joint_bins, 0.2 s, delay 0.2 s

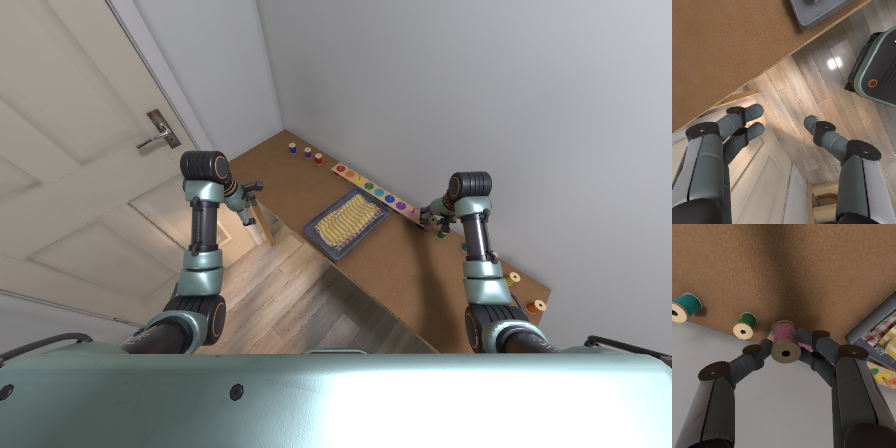R joints 18 15 95 13 -98 -77, 554 -329 108, 23 -4 -97, 22 98 2, 22, tips 0 -20 145, 12 19 147, -12 19 146. L joints 21 8 103 13 -111 18, 545 263 173, 22 -6 -97, -95 -25 -20, 44, tips 0 31 146, 12 -30 146, -12 -30 147. Torso joints 763. Base. Head 0 56. Camera 125 0 732, 56 0 -83, 0 -100 0

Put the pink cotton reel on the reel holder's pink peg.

140 123 111 124 134 121 15 128 128 128 128 128 128 128 128 128 128 128 129 128 128 128 89 128 128 128 128 128 128 128 128 128 128 128 128 128 128 128
